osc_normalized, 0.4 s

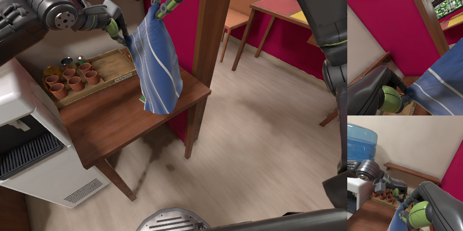R 464 -32 406, 6 51 -86, 84 44 32, 0, tips 15 41 124, 17 51 125, 6 45 63, -10 43 56, -22 42 51. L 608 70 280, 29 -22 -93, -88 31 -35, 0, tips 16 -39 124, 17 -53 125, 7 -45 63, -10 -43 56, -22 -42 51. Base. Head -8 52. Camera 98 -10 534, 61 -9 -79, -14 -99 0

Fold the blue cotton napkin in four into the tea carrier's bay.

[-0.033, 0.038, -0.192, 0.193, 0.159, -0.301, 1.00, 0.000, 0.000, 0.000, 0.000, 0.000, 0.000, 0.000, 0.000, 0.000, 0.000, 0.000, 0.000, 0.000, 0.000, 0.000, 0.069, 0.086, 0.003, 0.271, -0.047, -0.169, 1.00, 0.000, 0.000, 0.000, 0.000, 0.000, 0.000, 0.000, 0.000, 0.000, 0.000, 0.000, 0.000, 0.000, 0.000, 0.000, 0.000, 0.000, 0.000, 0.000, 0.000]
